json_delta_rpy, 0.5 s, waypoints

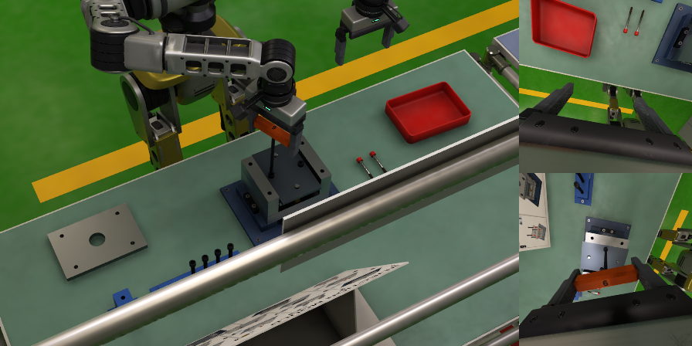R 488 -96 1162, 0 0 -100, -96 -30 0, 89. L 371 224 1131, 0 0 -100, -11 -99 0, 110. Base. Camera 1295 -699 2374, -49 35 -80, 56 83 2

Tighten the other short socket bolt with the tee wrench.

{"right": {"position": {"x": -0.3, "y": 1.6, "z": 0.5}, "rotation": {"roll": 0.1, "pitch": 0.1, "yaw": 67.8}, "grip": 0.72}, "left": {"position": {"x": -0.2, "y": -0.1, "z": 0.4}}}
